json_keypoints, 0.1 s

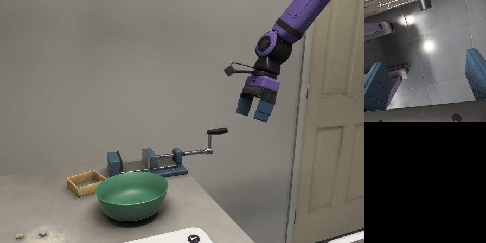R 733 125 1048, 1 31 -95, 100 -10 -2, 94. Camera 129 556 1176, 92 -34 -21, -34 -94 0
{"arm": {"points": [732.0, 87.6, 1162.3, 676.4, 130.7, 1049.7, 789.8, 119.8, 1047.1]}}

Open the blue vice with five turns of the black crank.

{"arm": {"points": [738.2, 91.8, 1156.6, 681.8, 132.2, 1043.4, 795.8, 130.2, 1043.3]}}
